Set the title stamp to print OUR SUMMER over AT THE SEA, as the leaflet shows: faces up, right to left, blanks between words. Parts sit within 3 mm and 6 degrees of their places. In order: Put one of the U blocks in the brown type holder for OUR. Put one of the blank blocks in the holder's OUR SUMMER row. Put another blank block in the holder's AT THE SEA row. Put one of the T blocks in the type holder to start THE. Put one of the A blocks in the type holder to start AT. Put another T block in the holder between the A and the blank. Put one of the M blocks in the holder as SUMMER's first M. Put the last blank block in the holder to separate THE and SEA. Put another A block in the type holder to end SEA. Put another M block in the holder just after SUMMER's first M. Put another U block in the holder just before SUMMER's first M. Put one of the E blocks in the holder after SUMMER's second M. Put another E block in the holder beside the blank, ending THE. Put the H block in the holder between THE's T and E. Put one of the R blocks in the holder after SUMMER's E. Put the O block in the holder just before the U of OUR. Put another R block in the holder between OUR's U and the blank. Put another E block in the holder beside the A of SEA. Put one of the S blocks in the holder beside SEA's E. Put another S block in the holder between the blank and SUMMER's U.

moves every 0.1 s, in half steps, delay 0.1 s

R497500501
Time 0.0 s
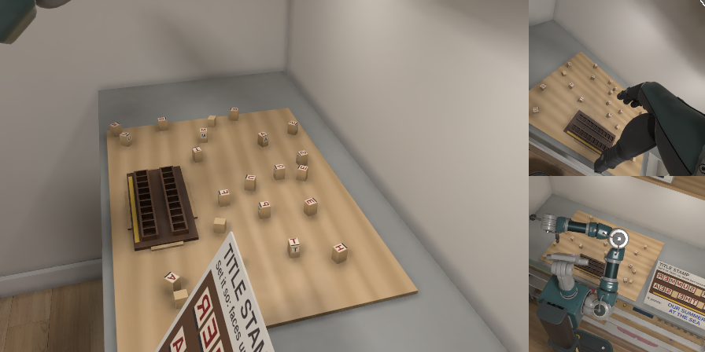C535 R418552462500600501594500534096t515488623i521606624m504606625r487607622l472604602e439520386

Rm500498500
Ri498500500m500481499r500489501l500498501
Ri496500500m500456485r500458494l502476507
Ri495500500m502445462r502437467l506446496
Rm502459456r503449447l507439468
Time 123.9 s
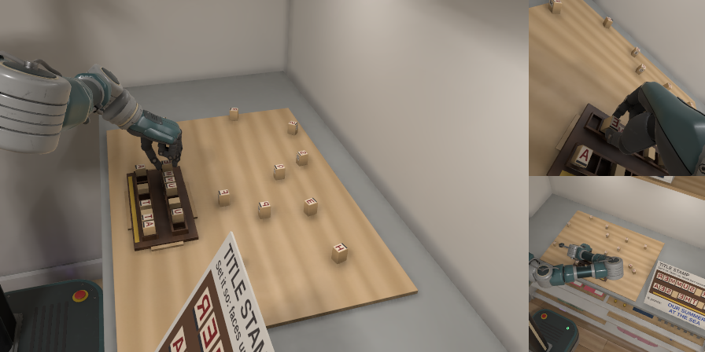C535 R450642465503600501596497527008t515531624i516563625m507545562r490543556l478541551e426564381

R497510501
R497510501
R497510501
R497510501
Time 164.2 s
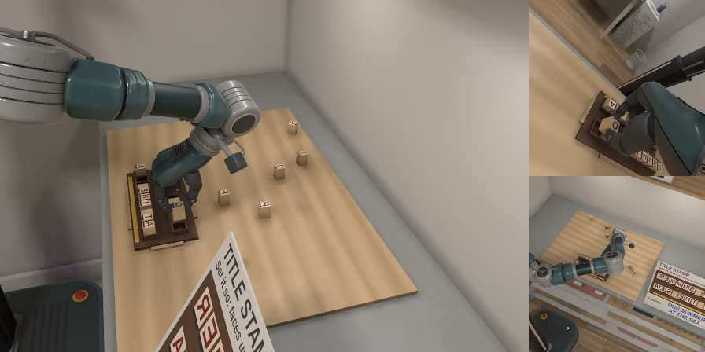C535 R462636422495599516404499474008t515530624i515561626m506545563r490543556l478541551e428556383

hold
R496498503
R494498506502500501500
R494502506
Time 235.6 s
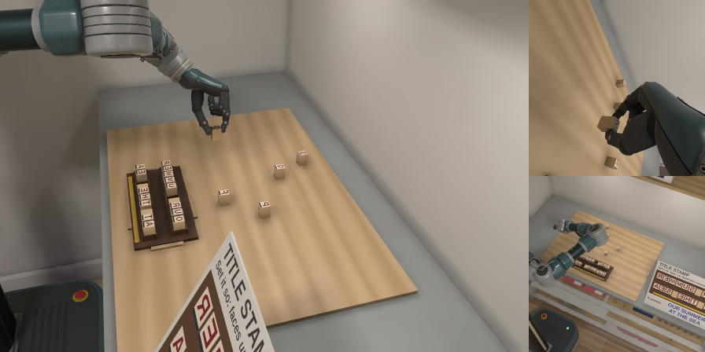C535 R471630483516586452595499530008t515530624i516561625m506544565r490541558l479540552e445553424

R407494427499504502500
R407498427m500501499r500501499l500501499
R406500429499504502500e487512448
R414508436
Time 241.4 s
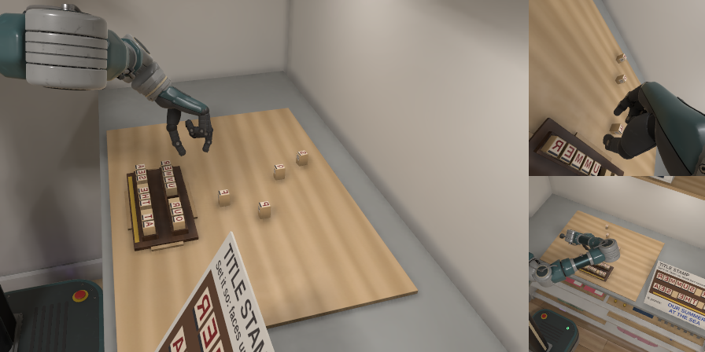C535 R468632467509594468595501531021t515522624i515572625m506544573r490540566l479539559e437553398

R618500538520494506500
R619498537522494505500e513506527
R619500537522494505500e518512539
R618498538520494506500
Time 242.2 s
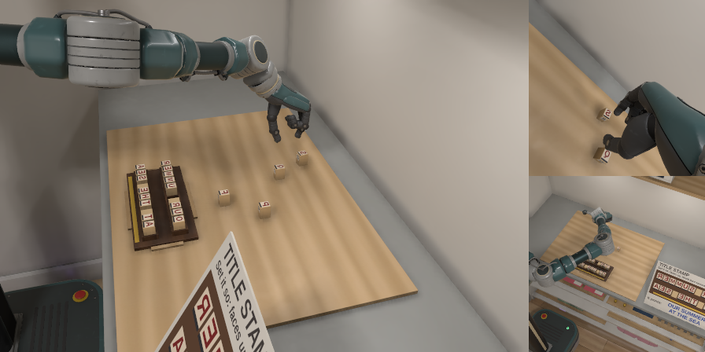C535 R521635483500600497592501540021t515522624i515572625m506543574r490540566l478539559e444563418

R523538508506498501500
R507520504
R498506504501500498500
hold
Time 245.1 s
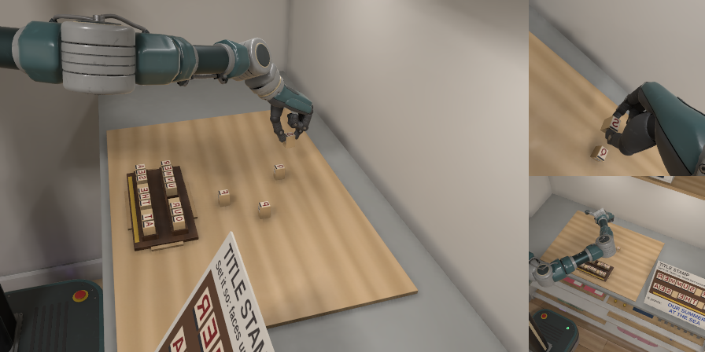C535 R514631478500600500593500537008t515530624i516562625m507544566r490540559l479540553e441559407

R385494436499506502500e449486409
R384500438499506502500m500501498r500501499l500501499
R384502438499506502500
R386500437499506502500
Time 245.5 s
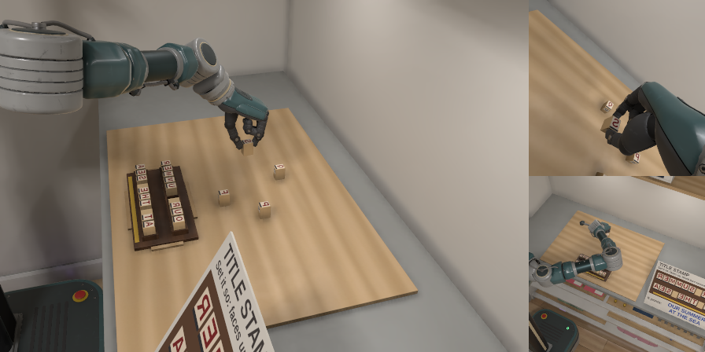C535 R487628462501600500595499532008t515530624i515562625m507544563r490541557l479541551e426556381

R386500437498506504500r499501499
R393508442498506504500
R407520450499504502500
R430532462499502502500
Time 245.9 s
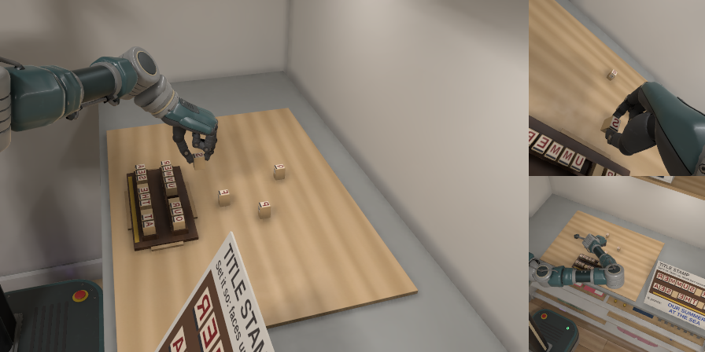C535 R464629449501600500596499528008t515530624i515562625m507545563r490542556l478542551e410560366

R451538476499502502500
R473530488
R487516495
hold
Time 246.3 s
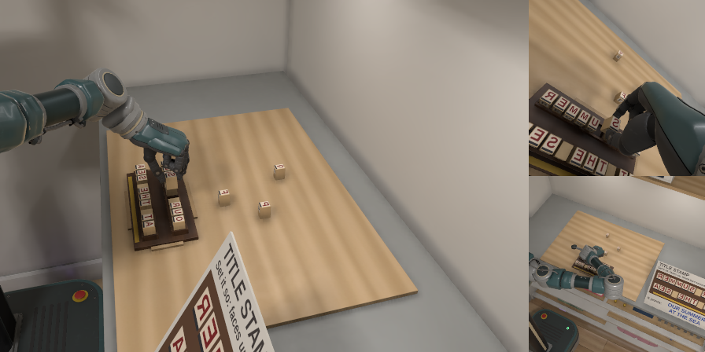C535 R455636444500600499596500527008t515530624i515562625m507545563r490542556l478542551e405563363

hold
hold
R499500502
R501502503500502500500
R501506503
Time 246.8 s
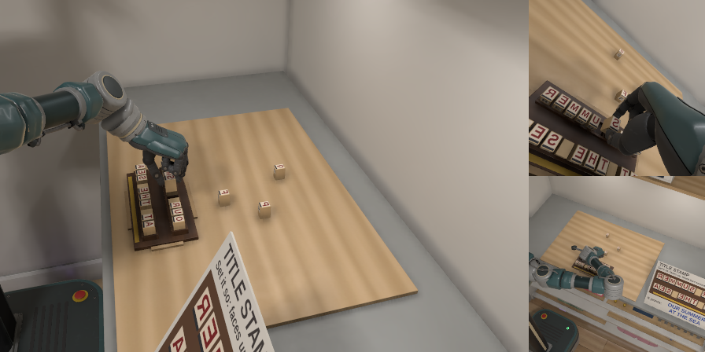C535 R455636444500600499596500527008t515530624i515562625m507545563r490542556l478542551e405563363

R501508503e506498501
R499510502499500497500e504498500
R497510501e503500499
R495512502500500500500
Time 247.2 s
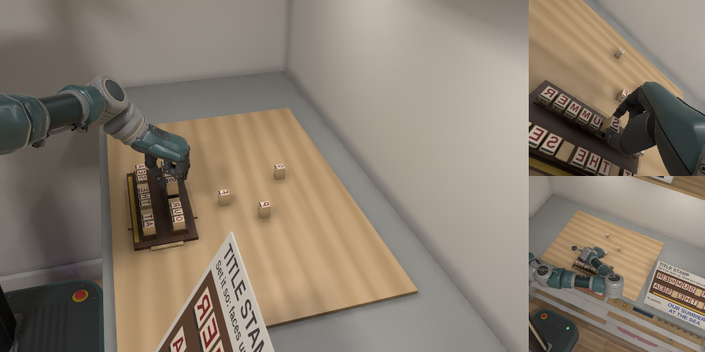C535 R456638444501600499597500526008t515530624i515562625m507545563r490542556l478542551e407563364

R497510501
R497510501
R497510501
R499510502
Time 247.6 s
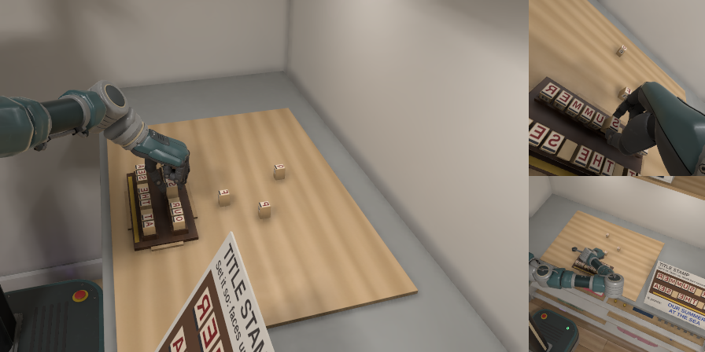C535 R456641444500600499597500526008t515530624i515562625m507545563r490542556l478542551e407563364

R499510502
R496510503
R496510503
R497510501
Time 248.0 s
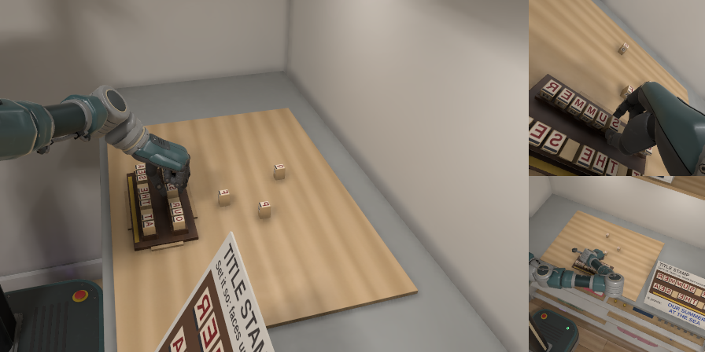C535 R456644444500600499597500526008t515530624i515562625m507545563r490542556l478542551e408564365

R497510501
R497510501
hold
R497498501
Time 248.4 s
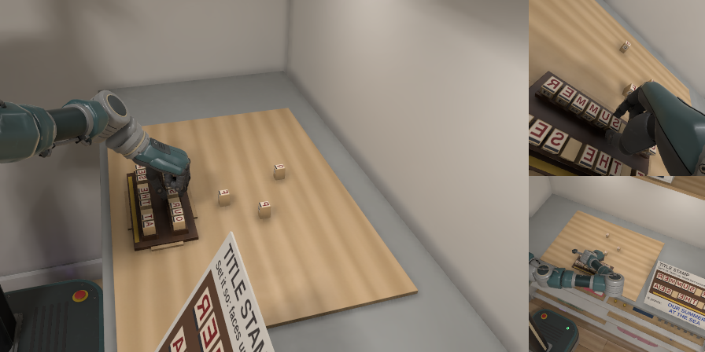C535 R456645444501600499597500526008t515530624i515562625m507545563r490542556l478542551e409565365

hold
R499500502
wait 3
Rt502512497i502489497r500501500
Rt501505499i501495499
Rt500499500i500501500r500499500
Rr500499500
Rt500499500i500502500
Rt500498500i500502500
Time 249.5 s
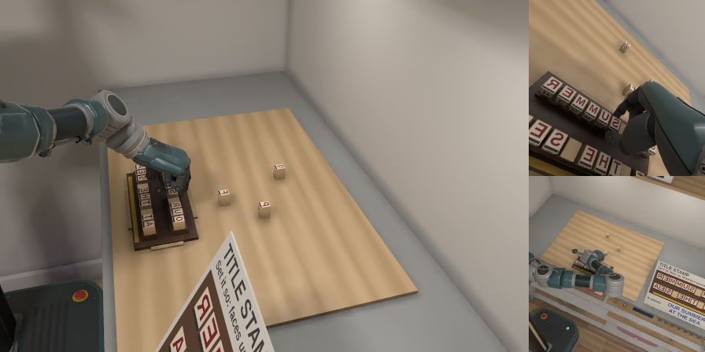C535 R456645444500600499597500526011t515529624i516564625m507545563r490542556l478542551e409565365

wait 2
Rt500499500i499502500m500499505r500499502l500499503
R497488501t500495500i499505500m500499506r500499506
R497472501i499505500m500500506l501497504
R500462504i500504500m500498504l501499505
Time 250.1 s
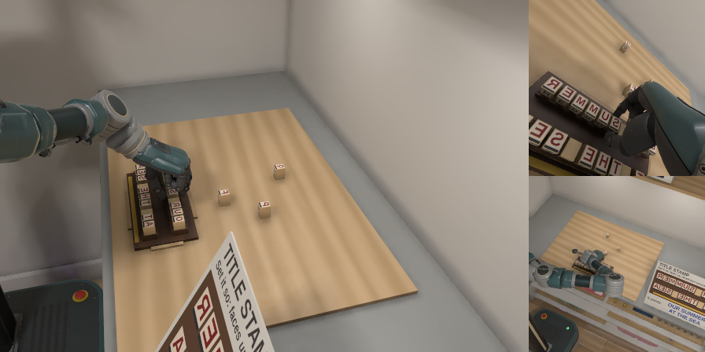C535 R456645444500600499597500526015t515526624i515568625m507544567r490541559l478541553e409564365

R502460508m500499504r500500502
R511442517m500499503r500500502
R521412529m499501503r500500502l500500502
R524412536r500500502
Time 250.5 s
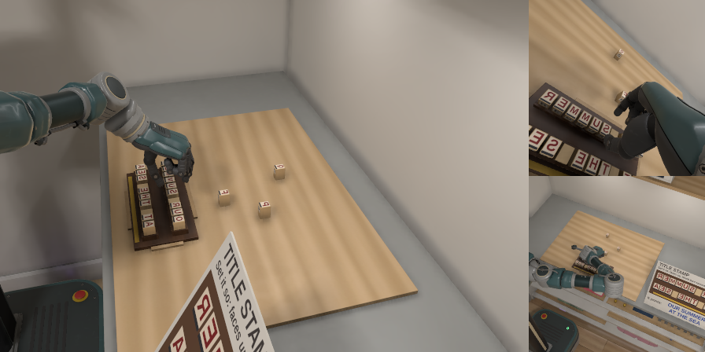C535 R458632446500600499597500526020t515522624i515572625m507542572r490541564l479540558e409561365

R526434537r500500502
R522464530
R514486521m500500501e517486514
R505498512502500501500
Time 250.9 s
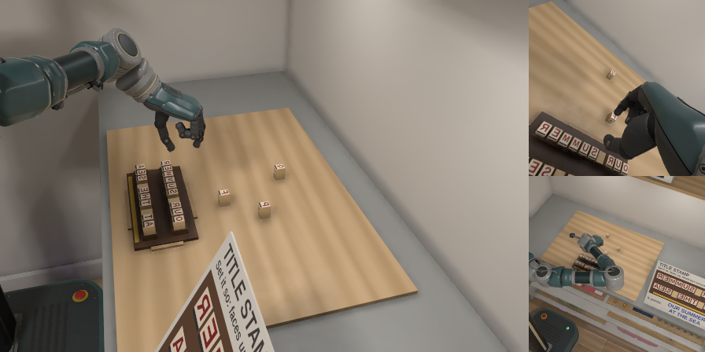C535 R463621453500600499597500526021t515522624i515572625m506543573r490541566l479539560e414557369

hold
hold
hold
hold
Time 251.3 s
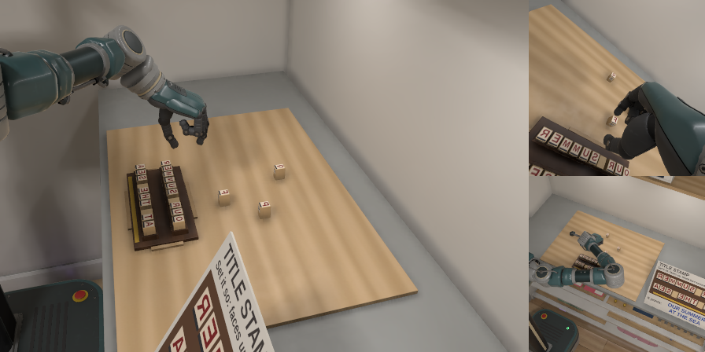C535 R464620454500600500597500526020t515522624i515572625m506543574r490541566l479539560e415556370

hold
hold
hold
hold
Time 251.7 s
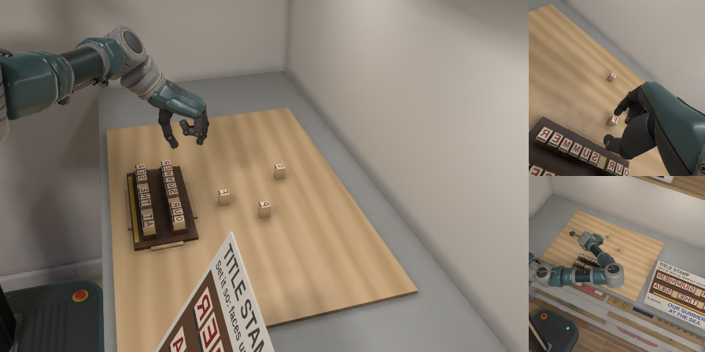C535 R464620454500600500597500526020t515522624i515572625m506543574r490541566l479539560e415556370

hold
hold
hold
hold
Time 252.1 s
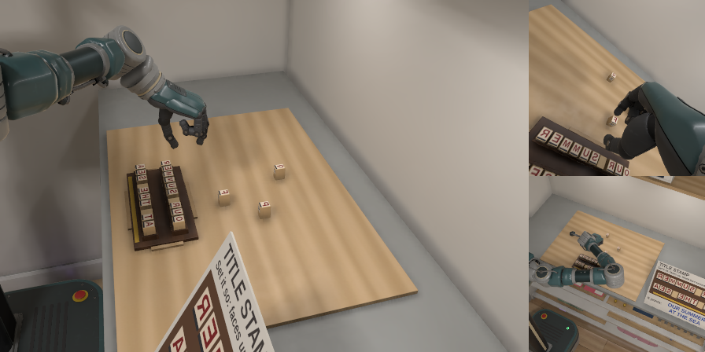C535 R464620454500600500597500526020t515522624i515572625m506543574r490541566l479539560e415556370

done
